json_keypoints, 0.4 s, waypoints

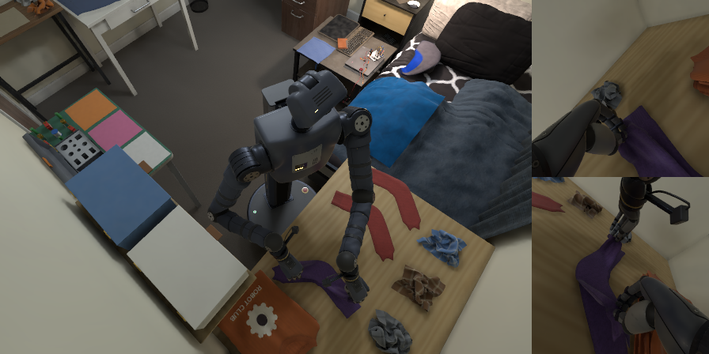R 424 -186 53, 1 0 -100, 94 33 1, 0, tips 16 44 122, 20 60 126, 4 58 125, -13 53 122, -28 55 109. L 609 -22 52, 1 0 -100, -99 -15 -1, 0, tips 16 -46 122, 20 -59 126, 4 -54 124, -12 -50 122, -28 -52 110. Base. Camera 553 -333 1310, -41 15 -90, 41 91 -3
{"right": {"points": [422.8, -186.6, 173.2, 414.8, -189.4, 53.1, 433.8, -182.8, 53.3], "thumb": [16.1, 44.0, 121.8], "index": [19.7, 60.1, 125.6], "middle": [3.9, 58.1, 124.9], "ring": [-12.6, 53.3, 121.7], "little": [-28.0, 54.9, 109.4]}, "left": {"points": [607.9, -22.5, 172.2, 599.5, -23.5, 52.1, 619.3, -20.5, 52.4], "thumb": [16.4, -46.4, 122.1], "index": [19.6, -59.2, 125.8], "middle": [4.4, -53.7, 124.4], "ring": [-12.3, -50.5, 121.8], "little": [-27.9, -52.3, 109.5]}, "base": [0.0, 0.0, 0.000]}

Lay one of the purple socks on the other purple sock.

{"right": {"points": [430.8, -203.8, 142.2, 423.1, -206.7, 22.0, 442.0, -200.2, 22.3], "thumb": [19.2, 68.5, 108.6], "index": [20.0, 41.8, 118.0], "middle": [4.9, 49.9, 121.0], "ring": [-12.5, 53.3, 121.6], "little": [-27.9, 54.9, 109.4]}, "left": {"points": [615.7, -39.7, 141.1, 607.6, -40.9, 21.0, 627.4, -37.9, 21.3], "thumb": [19.4, -71.0, 108.8], "index": [19.7, -39.6, 117.7], "middle": [4.6, -47.5, 121.3], "ring": [-12.4, -50.9, 121.8], "little": [-27.9, -52.2, 109.5]}, "base": [0.1, 0.0, 0.000]}
